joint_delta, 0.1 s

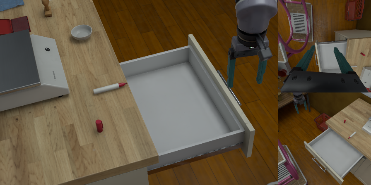R joints -104 29 -1 84 -21 78 82, 81 512 1190, 0 1 -100, 2 100 1, 66. Camera -764 856 2034, 71 -6 -70, -15 -99 -7

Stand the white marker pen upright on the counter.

R516506489513534431548484
